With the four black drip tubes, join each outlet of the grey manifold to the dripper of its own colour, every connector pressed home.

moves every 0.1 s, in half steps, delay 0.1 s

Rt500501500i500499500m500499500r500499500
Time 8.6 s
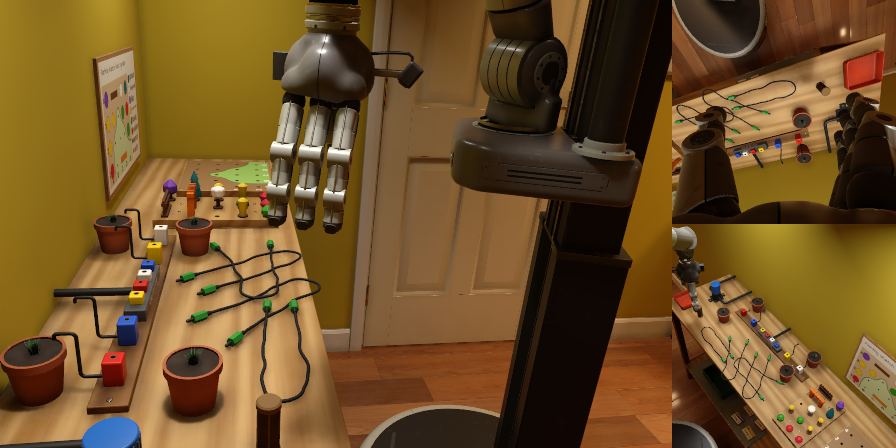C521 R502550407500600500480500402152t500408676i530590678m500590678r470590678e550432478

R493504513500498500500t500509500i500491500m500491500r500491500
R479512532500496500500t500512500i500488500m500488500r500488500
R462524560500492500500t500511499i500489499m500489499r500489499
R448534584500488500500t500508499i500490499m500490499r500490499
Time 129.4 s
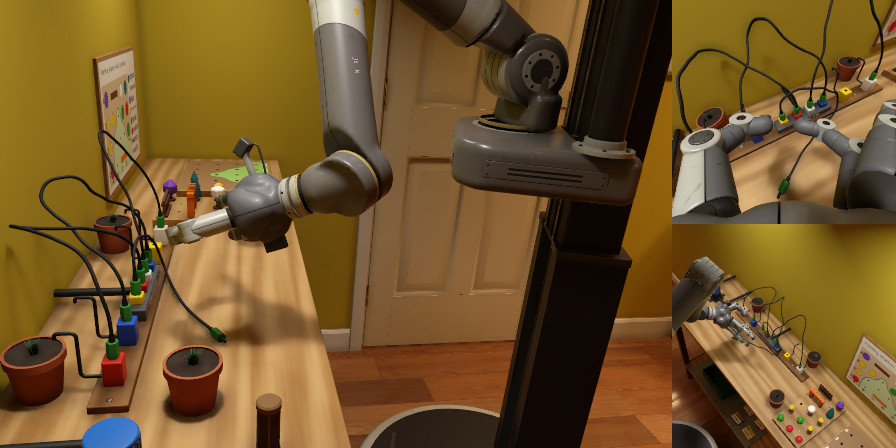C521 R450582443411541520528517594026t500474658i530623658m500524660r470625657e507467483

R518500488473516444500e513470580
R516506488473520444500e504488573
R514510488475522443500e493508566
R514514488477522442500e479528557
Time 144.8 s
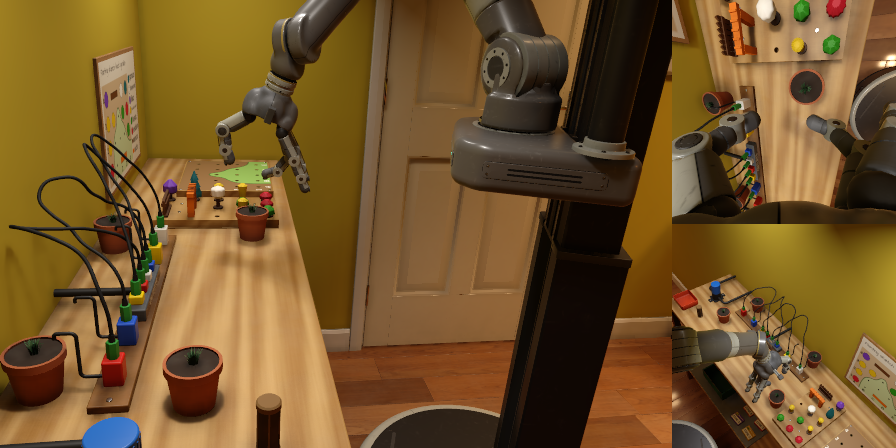C521 R461579533465594507594534509060t500457667i530625657m500540669r470625657e552449559

Rt500477511i500485512m500523510r500485512
Rt500465511i500474518m500536510r500474518
Rt500459504i500471517m500535506r500471517
Rm500528499
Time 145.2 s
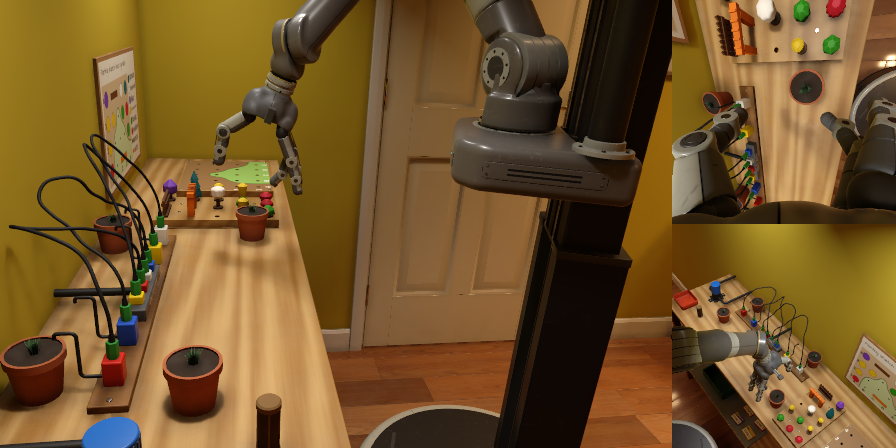C521 R461579533465594507594534509115t500431678i530607670m500569680r470607670e552449559

Rm500515498
Rt500493499
hold
R500502500499502498500t500503499i500495500m500496500r500495500
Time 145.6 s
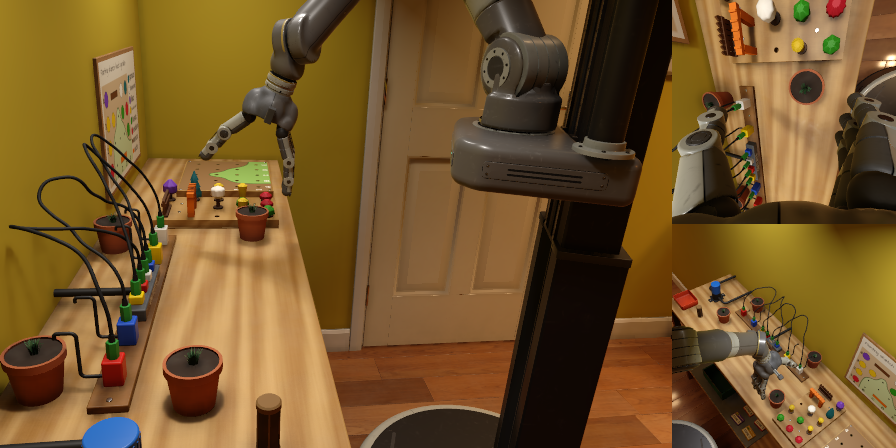C521 R461579533465594507594534509152t500409676i530592678m500590678r470591678e552449559

R500512504501506493500t500512499i500487500m500488500r500487500
R499524510503512485500t500511499i500487500m500488500r500488500
R498538517504520475500t500510499i500488500m500489500r500489500
R500550521507526468500t500508500i500488500m500489500r500489500
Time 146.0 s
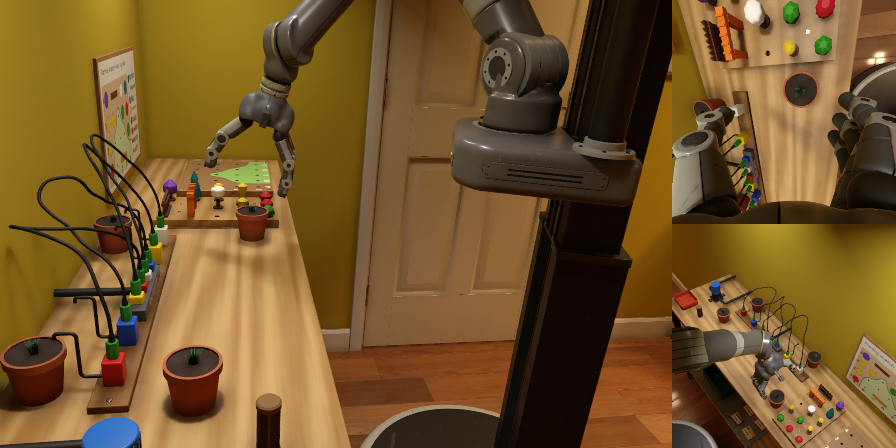C521 R461583534474596510597526502136t500419676i530578678m500578678r470579678e548451559

R499552519510526469500t500507500i500488500m500489500r500488500
R500544516509524472500t500506500i500488500m500489500r500489500
R502532512509518479500t500506500i500495500m500496500r500496500
R502520508507510487500t500507500i500496500m500496500r500495500
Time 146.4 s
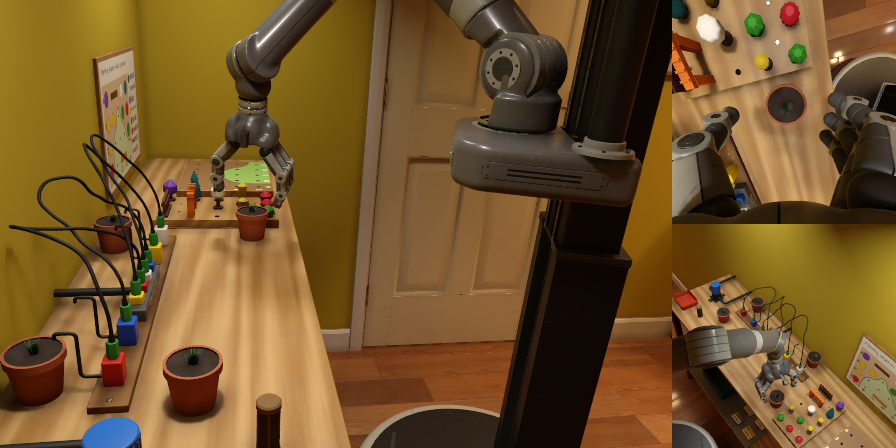C521 R462593539499598518599504484115t500427676i530564678m500565678r470566678e533460557

R502510503503506494500t500508500m500497500
R498504501t500502500i500496500
Rt500516501i500489500m500489500r500489500
Rt500503500i500499500m500499500r500499500
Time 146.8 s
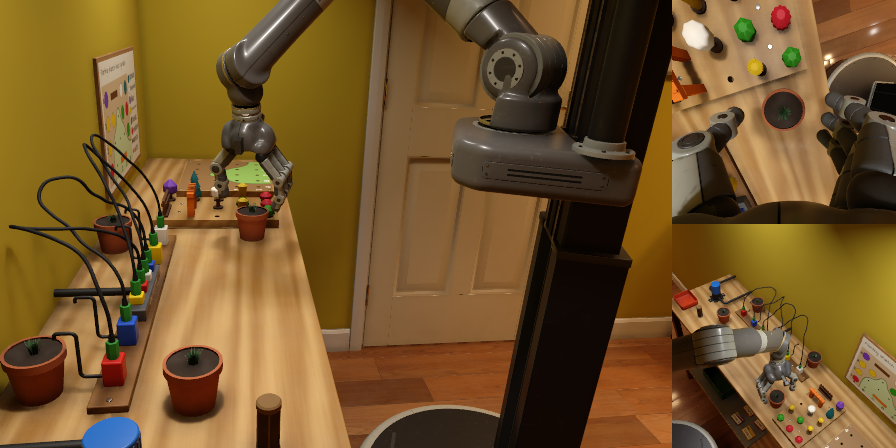C521 R462596539504598520598500481106t500432676i530561678m500562678r470562678e528463555

Rt500512500i500495500m500494500r500494500
Rt500497499i500505500m500504500r500504500
R500502500
R500516500r500504500
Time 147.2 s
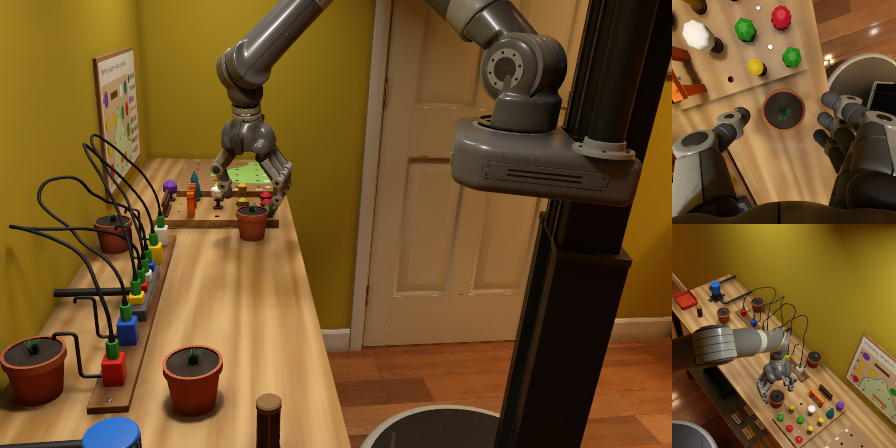C521 R462596539504598520598500481095t500440677i530558678m500559678r470558678e528463555

R500534500e484524509
R499550498e478534510
R499556498e475536505
R499546498e480530502
